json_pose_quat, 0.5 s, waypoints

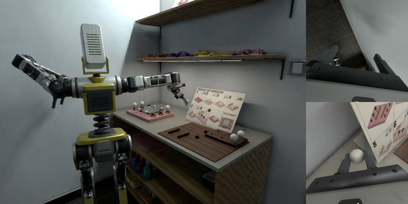R 218 -754 137, -21 -65 -73, -95 31 0, 40. L 393 286 168, 12 32 -94, 94 -34 0, 110. Base. Camera -1125 61 493, 91 -34 -22, -35 -94 -1
{"right": {"position": [0.218, -0.754, 0.137], "rotation": [0.298, 0.548, -0.752, 0.214], "gripper": 0.040}, "left": {"position": [0.393, 0.286, 0.168], "rotation": [0.099, -0.807, -0.565, -0.143], "gripper": 0.110}, "base": [0.000, 0.000, 0.000]}

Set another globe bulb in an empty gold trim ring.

{"right": {"position": [0.219, -0.754, 0.137], "gripper": 0.036}, "left": {"position": [0.393, 0.286, 0.169]}, "base": [0.000, 0.000, 0.095]}
